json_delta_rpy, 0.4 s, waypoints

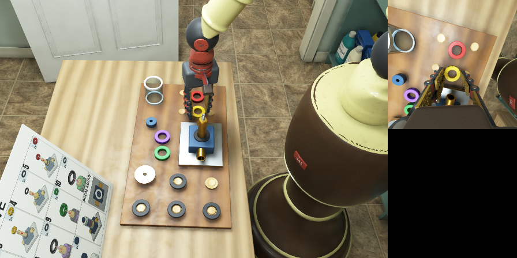R 445 -241 40, -1 0 -100, -99 17 1, 43. Camera 777 374 864, -28 -53 -80, -91 42 4

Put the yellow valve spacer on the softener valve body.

{"arm": {"position": {"x": 5.3, "y": 16.5, "z": 132.2}, "rotation": {"roll": 0.1, "pitch": -0.4, "yaw": 12.9}, "grip": 0.26}}
